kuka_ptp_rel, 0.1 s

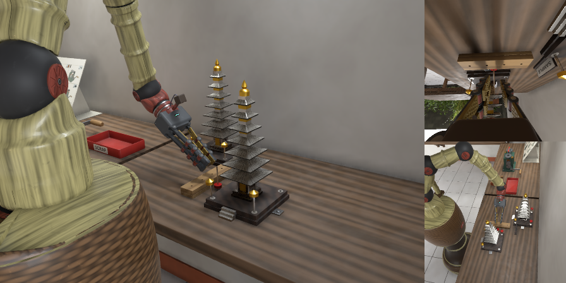R joints -28 32 40 84 -49 65 -23, 519 51 79, -1 -77 -63, 100 -1 0, 24. Torso joints 250. Base. Camera -257 -604 514, 73 59 -35, 61 -79 -5

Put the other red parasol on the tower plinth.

PTP_REL {A1 0.01, A2 -0.02, A3 0.00, A4 0.03, A5 -0.07, A6 -0.05, A7 -0.16}
